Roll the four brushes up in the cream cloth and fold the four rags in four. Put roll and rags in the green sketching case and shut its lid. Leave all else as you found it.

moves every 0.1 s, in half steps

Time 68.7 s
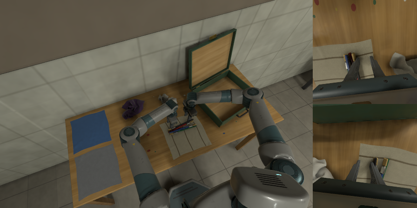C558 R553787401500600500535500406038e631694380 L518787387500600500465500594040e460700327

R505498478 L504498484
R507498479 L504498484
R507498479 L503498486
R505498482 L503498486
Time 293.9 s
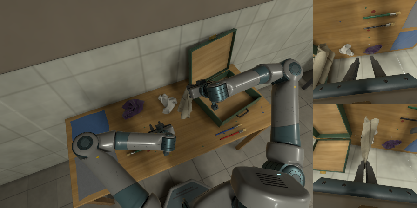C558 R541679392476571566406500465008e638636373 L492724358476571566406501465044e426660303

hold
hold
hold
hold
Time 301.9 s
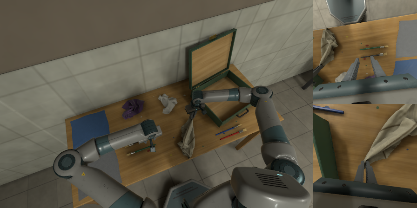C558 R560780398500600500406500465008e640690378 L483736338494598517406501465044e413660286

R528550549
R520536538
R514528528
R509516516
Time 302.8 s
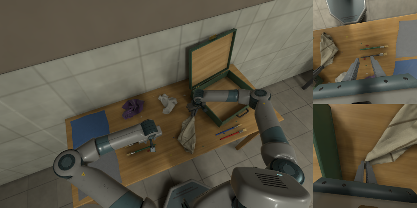C558 R564788406500600500406500465008e641695378 L483736338494598517406501465044e413660286

L536522513496500498500
L562536525494500499500e546516573
L580546533492500498503e558518586
L592554537492500498500
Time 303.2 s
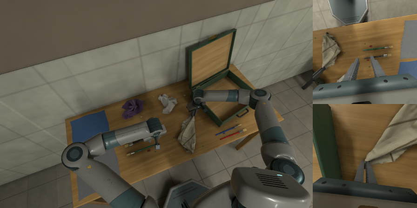C558 R564788406500600500406500465008e641695378 L491741342495599514406500465045e419662296

L596556537493500496500
L598556538493500496500
L598556538491500495500
L598558538491500495500
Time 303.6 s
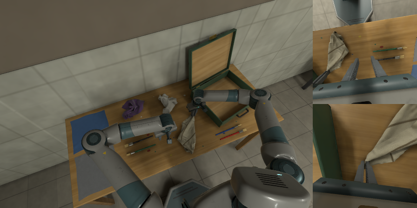C558 R564788407500600500406500465008e641695378 L507751349497600508406500465047e432668311

L598558538491500495500
L598558538493500496503e587544566
Re492496502 L593554538493500496500
L583546532495500497500
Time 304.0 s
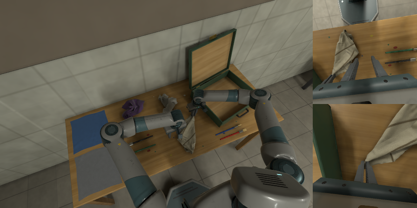C558 R564788407500600500406500465008e641695378 L523761356499600503406500465050e447676323

L566536525495500497500
L541524513
hold
hold
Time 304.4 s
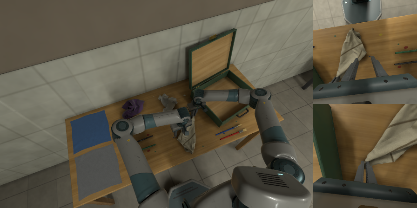C558 R565788407500600500406500465008e640694378 L531766359500600500406500465050e455680327

hold
hold
hold
L500512496500500500497
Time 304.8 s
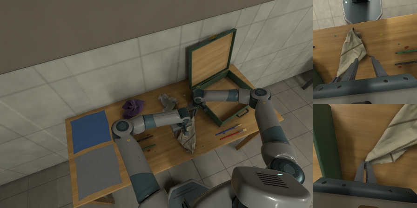C558 R564788407500600500406500465008e640694378 L532766359500600500406500465049e455680327

L502526492500500500494
L504544489
L505556487
L505560487
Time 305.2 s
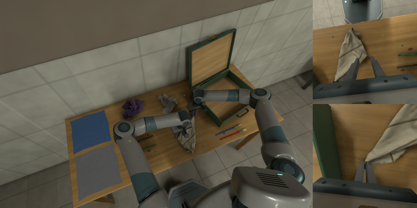C558 R564788407500600500406500465008e641694378 L532773358500600500406500465044e456684327

L504556489
L503548490
L501544494501502498497
L500540496501502498497
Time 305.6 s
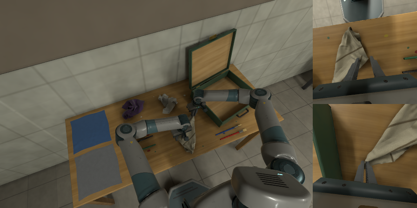C558 R565788407500600500406500465008e640694378 L533782357500600500406500465041e457690327

L499538497
L499532497
L499526497
hold
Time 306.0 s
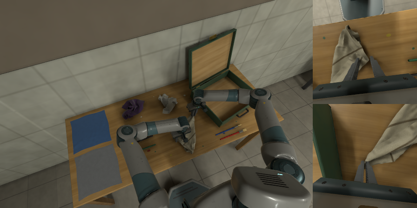C558 R565788407500600500406500465008e640694378 L533787357501600500406501466041e457694327

L499506497
hold
hold
L499500497500498500493
hold
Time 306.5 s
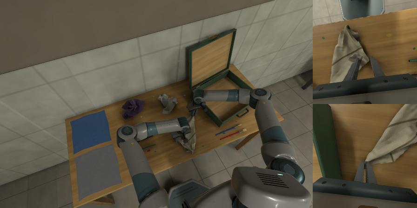C558 R564788407500600500406500465008e640694378 L533788357501600500406501465034e457695326

L499500497500500500497
hold
hold
hold
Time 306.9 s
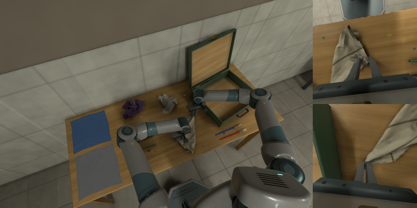C558 R565788407500600500406500465008e640694378 L533788357501600500406501465031e457695326

L499500497502500501493
hold
L497500496499500502497
hold
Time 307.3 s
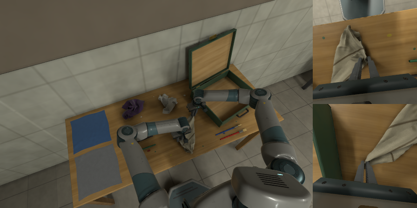C558 R564788406500600500406500465008e640694378 L533788357501600500406501465022e457695326

hold
L498500499
L498500499502500501493
hold
